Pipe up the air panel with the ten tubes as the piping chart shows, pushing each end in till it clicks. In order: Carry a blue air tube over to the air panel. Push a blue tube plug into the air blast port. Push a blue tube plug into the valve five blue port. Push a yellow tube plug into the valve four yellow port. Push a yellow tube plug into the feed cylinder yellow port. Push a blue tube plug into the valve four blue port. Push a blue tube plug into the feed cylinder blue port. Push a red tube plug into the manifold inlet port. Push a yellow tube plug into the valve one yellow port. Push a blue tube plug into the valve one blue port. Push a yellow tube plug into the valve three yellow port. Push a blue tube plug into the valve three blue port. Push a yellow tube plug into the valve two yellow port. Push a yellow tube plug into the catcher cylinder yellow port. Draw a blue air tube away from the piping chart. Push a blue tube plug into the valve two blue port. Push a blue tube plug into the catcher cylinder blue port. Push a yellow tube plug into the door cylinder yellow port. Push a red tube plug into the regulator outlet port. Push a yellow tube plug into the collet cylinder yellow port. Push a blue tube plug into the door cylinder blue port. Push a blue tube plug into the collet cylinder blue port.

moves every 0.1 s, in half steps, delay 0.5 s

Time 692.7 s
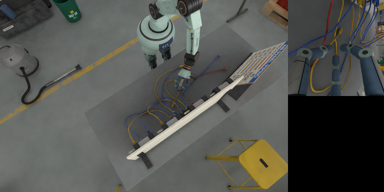C568 R538796376465561429409460510021t500482646i516509646m484509646e545675448

R493516486505502496500t500501500i499500500m502499499
R489530474511502494500t500504498i494497497m506497497
R489536474509500497500t500501499i498499499m502499499
R492532484506498498500t500503499i495497498m505497498
R497518492t500505498i493496497m507496497
Rt500506498
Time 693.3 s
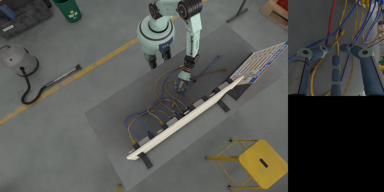C568 R538798375465561429409460510021t500482646i516509646m484509646e546678446

Rt500496502i505503503m495503503
Rt500499503i502502504m498501504
hold
Rt500503501i498499501m503498501
Rt500505500i496497500m505497500
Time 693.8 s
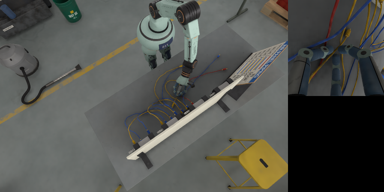C568 R536805370467567433408462508009t500486645i511506644m490506644e544683441

Rt500505500i496497500m505497500
Rt500505500i496497500m505497500
Rt500506500i495497500m505497500
Rt500507499i494497499m506496499
Ri493496498m503498498
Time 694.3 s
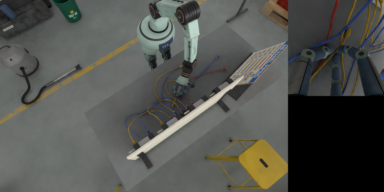C568 R536805370467567433408463508009t500487647i511506647m490506647e543683441

Rt500506497i495497497m506496497
Rt500510495i491495495m511493494
Rt500512494i487492492m515490492
R501498502t500514493i485491491m517489490
R503484508498502501500
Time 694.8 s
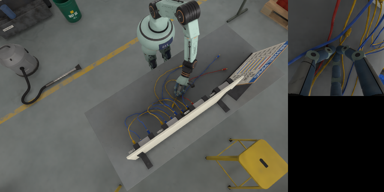C568 R536805370467567433408463508002t500491649i508504648m493505649e544683441

R505468515496502501500
R509454525494500502500
R513448530493496505500
R515446531493494505500
R518450532492492503500
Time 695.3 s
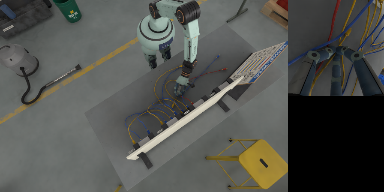C568 R536805370467567433408463508000t500492648i506504648m495504649e544683441

R515454531492492503500
R513464525494494502500
R507480514
hold
R500500500501500502500
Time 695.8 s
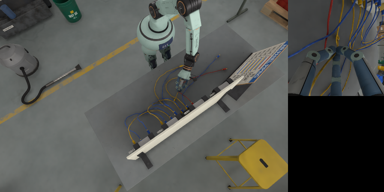C568 R539793376467562429408461508000t500492648i506504648m495504649e544674449

hold
R500500500
R502498499500498500500
R510492505500492500500
R517482513500484500500
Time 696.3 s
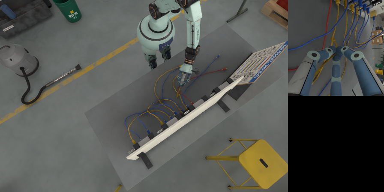C568 R542785382469559425409460506000t500492648i506504648m495504649e544668455

R526474519500478500500
R528470520499474498500
R529472517499472498500
R529476515500470500500
R530478513500470500500
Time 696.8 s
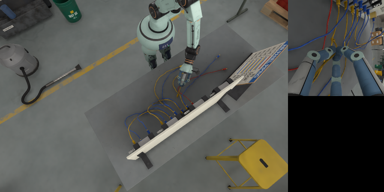C568 R542785382471559425409459503000t500492648i506504648m495504649e544667456

R527482512502472499500
R527484510502472499500
R527486510502472499500
R528490507502470499500
R527490503500470500500
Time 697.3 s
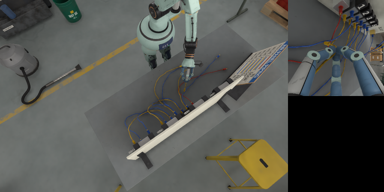C568 R550778387490559420411459481000t500492648i506504648m495504649e540660463

R525492504502472499500
R525494506502472499500
R524496507502472499500
R523496505502470499500
R523498505502470499500
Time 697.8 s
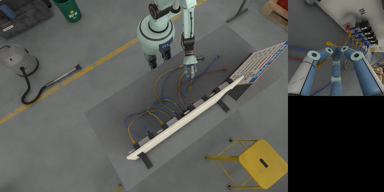C568 R559773389512559420419460458000t500492648i506504648m495504649e535656467

R522500507502472499500
R522500507502470499500
R522498507503470501500
R520500510503470501500
R519500512502470499500
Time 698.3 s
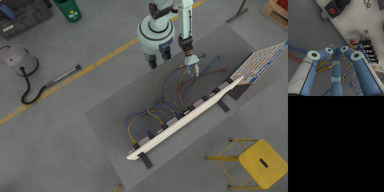C568 R566772390532560427433460438000t500492648i506504648m495504649e531655467

R515502514502472499500
R515502514500472500500
R514504516500470500500
R513504519503470501500
R512504521503470501500m515491490
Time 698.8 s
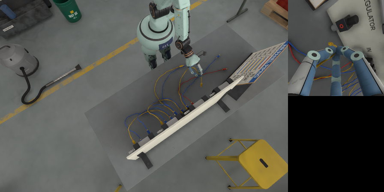C568 R572772393549562439452460422000t500492648i506504648m495504649e528655465

R512504521500472500500
R510506522500472500500
R509506525503470501500
R507506525503470501500
R505506526502472499500
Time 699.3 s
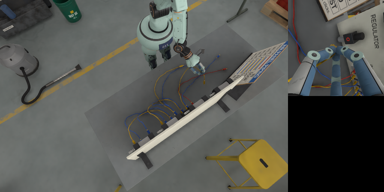C568 R577772397563563454475461411000t500492648i506504648m495504649e526656463

R505508526500472500500
R505508526501472502500
R505508526501470502500
R503510527500470500500
R501510527502470499500
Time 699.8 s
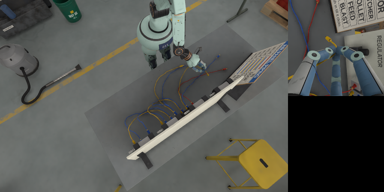C568 R580774404572563473500461408000t500492648i506504648m495504649e525657460

R500510525503472501500
R500512525501472502500
R503512527500472500500
R500512525500472500500
R500514523500472500500
